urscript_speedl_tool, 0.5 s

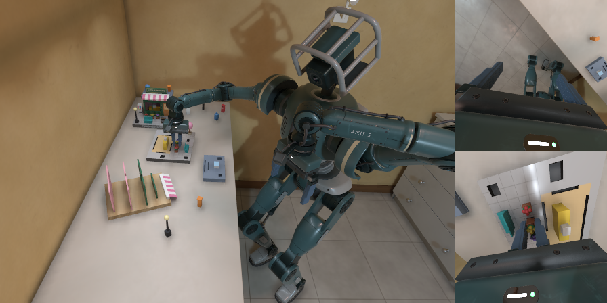R -183 799 1097, 1 100 1, -100 1 0, 16. L 204 514 547, 0 100 0, -53 0 85, 110. Base. Camera 1624, 5 60 80, 100 -7 0

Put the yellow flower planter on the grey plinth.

speedl(in_tool([0.000, -0.001, 0.016, 0.00, 0.00, 0.00]), a=5) # right
rq_move(232) # right
speedl(in_tool([0.000, 0.000, 0.000, 0.00, 0.00, 0.00]), a=5) # left
rq_move(0) # left
set_base([0.000, 0.000, 0.000])
